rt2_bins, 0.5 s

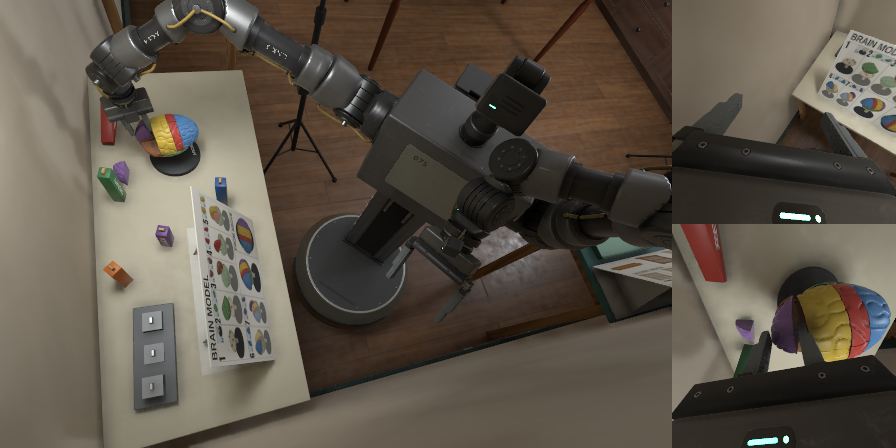R 316 -756 949, -2 11 -99, -83 55 8, 36. L 413 59 1267, 71 0 -71, -31 -90 -32, 110. Base. Camera 713 -112 1955, -43 -4 -90, -51 84 21

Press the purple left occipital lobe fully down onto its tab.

0 131 122 151 128 128 128 136 128 128 128 128 128 128 0 128 128 128
